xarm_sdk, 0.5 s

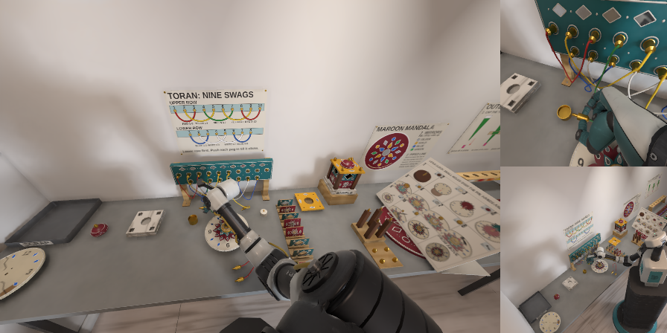R 574 -282 102, 18 54 -82, 81 -56 -19, 2, tips 18 34 106, 18 57 108, 7 45 63, -10 43 56, -22 42 51. Base. Head -45 35. Camera 57 -66 717, 58 -58 -58, -71 -71 0
arm.set_servo_cartesian([573.7, -282.0, 102.2, -166.8, -32.1, 48.0])
arm.set_gripper_position(17)
arm.move_thumb(17.6, 34.1, 105.9)
arm.move_index(18.3, 57.4, 108.3)
arm.move_middle(6.5, 44.7, 63.4)
arm.move_ring(-10.4, 42.9, 56.4)
arm.move_little(-21.7, 41.6, 51.2)
base.move(0.0, 0.0, 0.0)
head.move(-44.9, 35.0)

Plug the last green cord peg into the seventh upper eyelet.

arm.set_servo_cartesian([555.2, -319.7, 145.7, -149.0, -32.5, 11.3])
arm.set_gripper_position(0)
arm.move_thumb(17.9, 37.6, 104.4)
arm.move_index(19.7, 52.1, 105.3)
arm.move_middle(6.5, 44.8, 63.4)
arm.move_ring(-10.6, 42.4, 56.4)
arm.move_little(-21.3, 41.5, 51.1)
